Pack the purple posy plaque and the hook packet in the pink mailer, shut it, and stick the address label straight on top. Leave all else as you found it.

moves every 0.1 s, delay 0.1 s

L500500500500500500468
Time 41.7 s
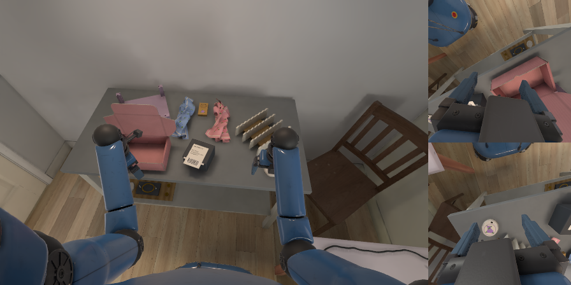C554 R554684346498600503401497512094e559649268 L423684349500600508428495569094e445651272

R500500500500509500500 L500500500500509501500
R500499500499524501500 L500500500500524502500
R500499500499538501500 L500499499500538503500
R500500500499548501500 L500499499500547503500
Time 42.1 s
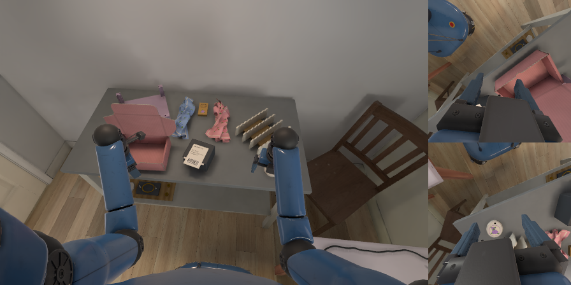C554 R554684346498600503410497544094e559649268 L423684349500600508455493589062e445651272

R500500499499552502500 L500500500500552504500
R500500499499553502500 L500500500500554504500
R500499500499554502500 L492492504501542506500
R500499500499554502500 L479480510504524509500
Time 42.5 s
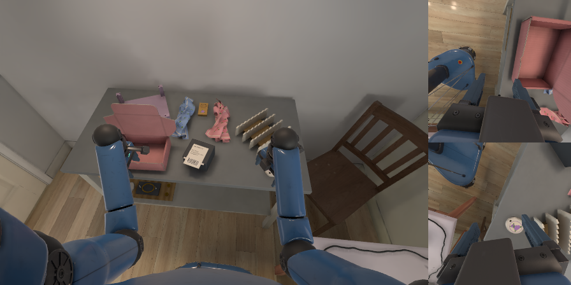C554 R554684346498600503469496595094e559649268 L422682350498600509527492596062e445650273

R500500500498554502500 L471472514506514511500
R500500500498554502500 L469470515507511512500
R500500500499554502500 L470470515507511511500
R500500500499553502500 L470470515507510511500
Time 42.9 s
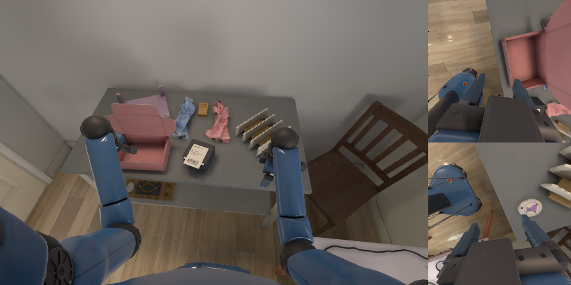C554 R554684346497600503557499582094e559649268 L407668357483596521549489587062e442649277

R489502501502542503500 L470470514507510512500
R472505504507525505500 L471469515506511512500
R461508506511514506500 L470469515506510511500
R458509506513511505500 L470469515507510511500
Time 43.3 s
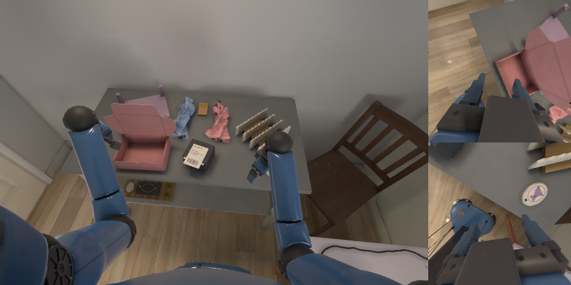C554 R543686347493599514582498557094e557651263 L395656363472591532562491578062e438647282

R459509506513511505500 L470470515507511511500
R459508507513511506500 L471470515507511511500
R459508507513511506500 L472470515507510511500
R460509506513511506500 L473470515507510511500
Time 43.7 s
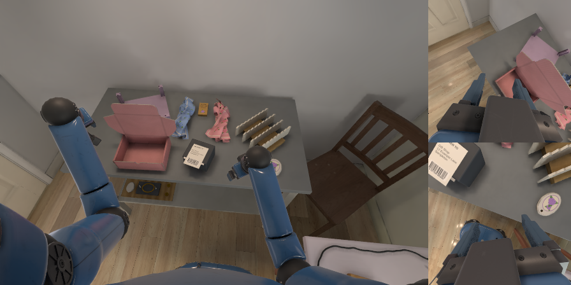C554 R525690350490594534591495541094e555652256 L382643369464581546575496566062e433644286

R460508506513511506500 L478475512505508509500
R460508506513511506500 L485484507504505506500
R460508506513511506500 L492491504502503504500
R462507506513510505500
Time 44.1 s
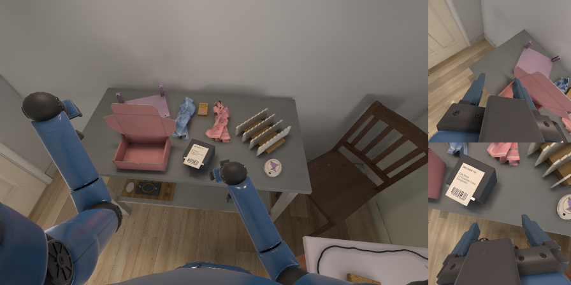C554 R506694353490583555598498522094e553653252 L375635373461574554581500559062e430642288

R468505505511508504500 L500499500
R478504504507506503500
R488502502504503502500
hold
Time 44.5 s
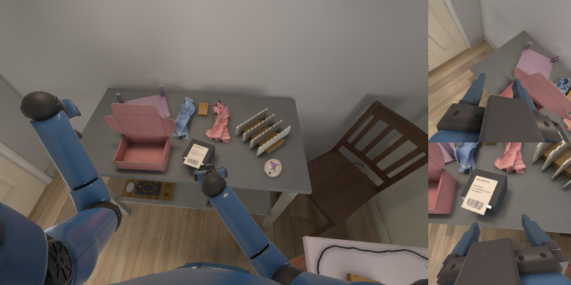C554 R497695354491577564599500514094e551652253 L375635373461574554581500559062e430642288

R500500500500500501500
hold
hold
L500500500 B501501496
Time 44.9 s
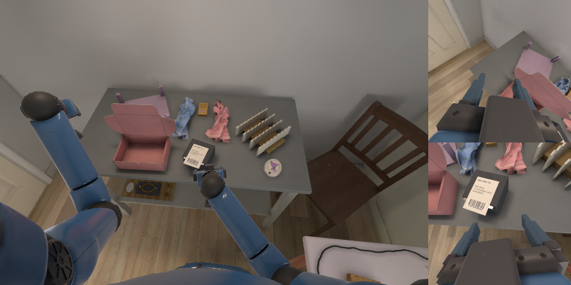C554 R497695354491577563599500514094e550652253 L375635373461574554581500559062e430642288

B504504487
B507507475
B511510463
B514513451
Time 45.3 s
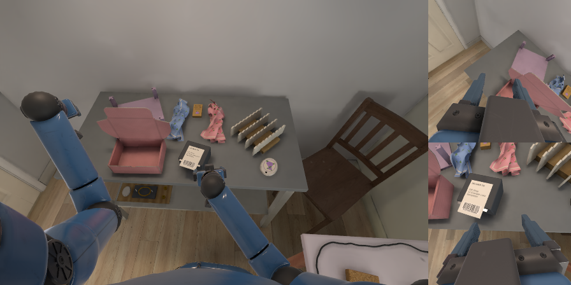C554 R497695354491577564599500514094e550652254 L375635373461574554581500559062e430642289

L500501502500500500500 B517516442
B519517435
R500500500 B521518430
B522519426
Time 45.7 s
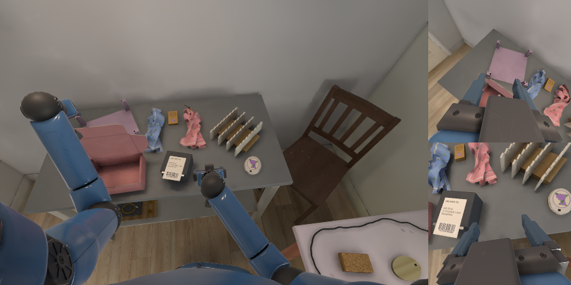C554 R497695354491577563599500514094e551652253 L375635373461574554581500559062e430642288

B522520424
B522519425
B521518430
B519517435
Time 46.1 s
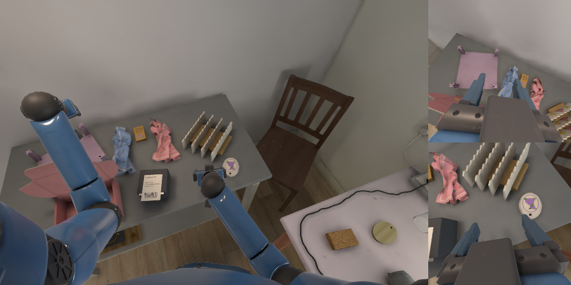C554 R497695354491577563599500514094e551652252 L375635373461574554581500559062e430642288

B516515442
B514513451
B511510462
B507507473
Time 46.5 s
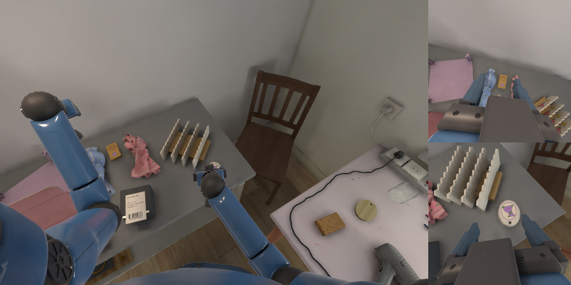C554 R497695354491577563599500514094e551652252 L375635373461574554581500559062e430642288

B503504486
hold
hold
hold
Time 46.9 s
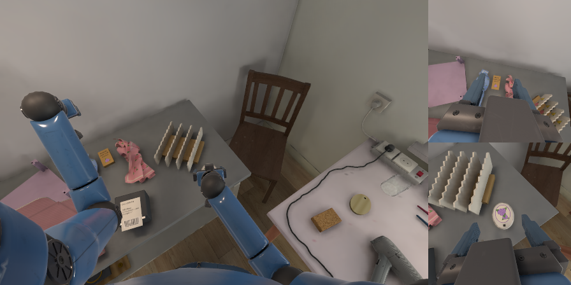C554 R497695354491577563599500514094e551652253 L375635373461574554581500559062e430642288

hold
hold
hold
hold
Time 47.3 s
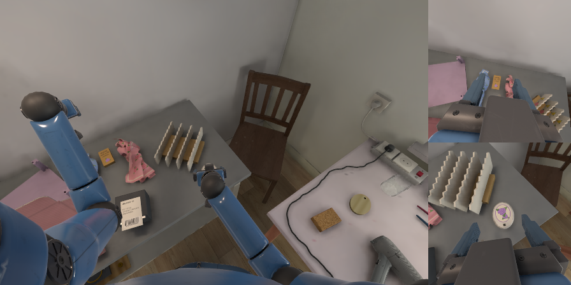C554 R497695354491577563599500514094e551652252 L375635373461574554581500559062e430642288

hold
hold
R502502502 L500507500
R504507506 L501517500
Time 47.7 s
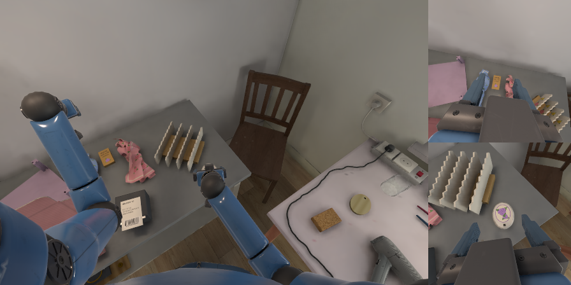C554 R498696355491577563599500514094e551652253 L375637373461574554581500559062e430642288

R503516511500501500500 L501530501
R501522513 L501540502
R499519511 L501546502
R499513507 L501547501
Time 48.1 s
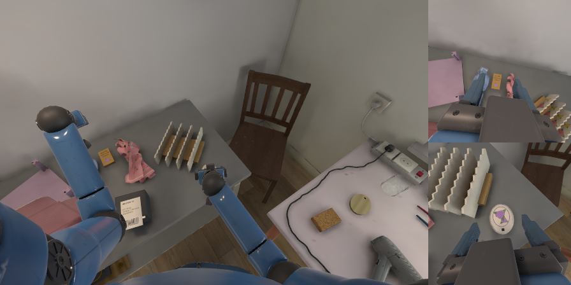C554 R498704359491577563599500513094e549652256 L375653373461574554581500559062e434646281

R500506503 L501548501
L502548501
L502547501
L501548501
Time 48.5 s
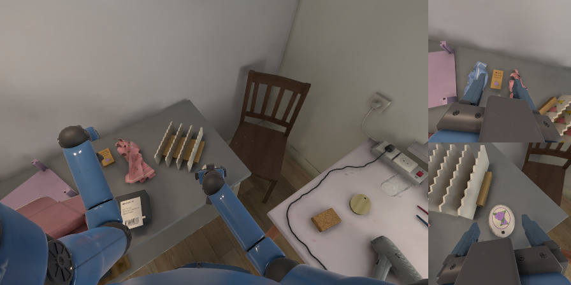C554 R498705360491577563599500513094e548651257 L376674374461574554581500559062e438649275

L501548502500501500500
L500548503
L497545507
L494541510
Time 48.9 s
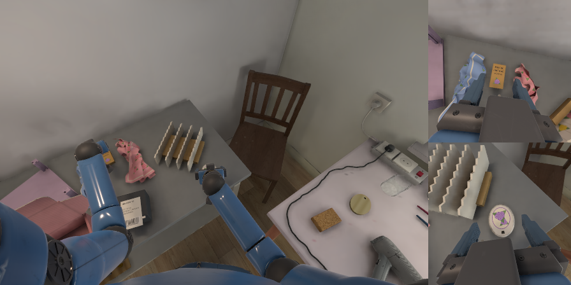C554 R498705360491577563599500513094e548651257 L375698377461574554581500558062e438649275

L494530509
L495518507
L498508504
hold
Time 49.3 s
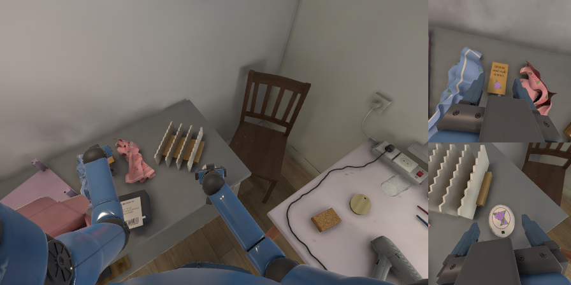C554 R498705360491577563599500513094e548651257 L373705379461574554581500558062e436647279

hold
hold
R500506503 L498506503
R499513508 L496513506501500500500
